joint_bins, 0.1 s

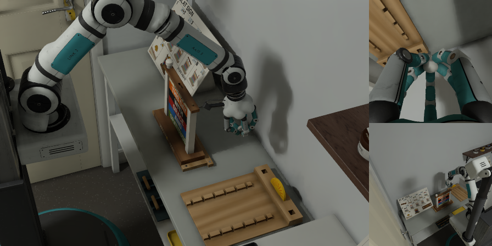R joints 12 32 97 0 37 -28, 662 -130 190, 22 -5 -97, 94 27 20, 19, tips 0 -18 145, 17 -5 146, 10 15 146, -11 14 146, -17 -5 146. Torso joints 667. Base. Camera 55 -1212 1360, 26 68 -69, 95 -32 4

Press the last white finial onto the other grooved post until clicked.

134 121 137 132 125 115 8 128 128 128 128 128 128 128 128 128 128 128 128 128 128 128 128 128 128 128
